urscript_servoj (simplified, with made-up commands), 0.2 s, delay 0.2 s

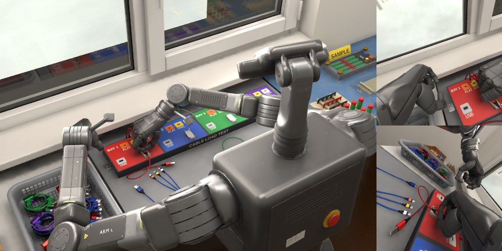R joints 67 7 -67 51 100 -57 -64, 558 79 37, 2 22 -98, 1 98 22, 0, tips 17 43 103, 19 53 105, 7 44 68, -10 40 60, -21 40 54. L joints 46 41 -36 90 52 -54 34, 609 210 106, 12 -41 -90, -99 1 -14, 13, tips 17 -27 106, 17 -67 108, 6 -43 75, -10 -40 66, -22 -39 60. Torso joints 245. Base. Camera -482 551 1160, 64 -39 -67, -52 -85 0
right: servoj([1.1649, 0.1188, -1.1650, 0.8892, 1.7388, -1.0018, -1.1252])
right: rq_move(255)
right: set_thumb([0.017, 0.043, 0.103])
right: set_index([0.019, 0.053, 0.105])
right: set_middle([0.007, 0.044, 0.068])
right: set_ring([-0.010, 0.040, 0.060])
right: set_little([-0.021, 0.040, 0.054])
left: servoj([0.8060, 0.7105, -0.6365, 1.5724, 0.9142, -0.9409, 0.5924])
left: rq_move(222)
left: set_thumb([0.017, -0.027, 0.106])
left: set_index([0.017, -0.067, 0.108])
left: set_middle([0.006, -0.043, 0.075])
left: set_ring([-0.010, -0.040, 0.066])
left: set_little([-0.022, -0.039, 0.060])
set_torso([0.245])
set_base([0.000, 0.000, 0.0000])

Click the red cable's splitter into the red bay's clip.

right: servoj([1.1585, 0.1168, -1.1689, 0.8824, 1.7308, -1.0077, -1.1271])
right: set_thumb([0.020, 0.060, 0.091])
right: set_index([0.023, 0.033, 0.092])
right: set_middle([0.007, 0.044, 0.067])
right: set_ring([-0.010, 0.041, 0.059])
right: set_little([-0.021, 0.040, 0.052])
left: servoj([0.8088, 0.7074, -0.6371, 1.5706, 0.9120, -0.9423, 0.5933])
left: rq_move(231)
left: set_thumb([0.017, -0.029, 0.106])
left: set_index([0.017, -0.064, 0.107])
left: set_middle([0.006, -0.044, 0.074])
left: set_little([-0.021, -0.039, 0.060])
set_torso([0.244])
set_base([0.000, 0.000, 0.0001])
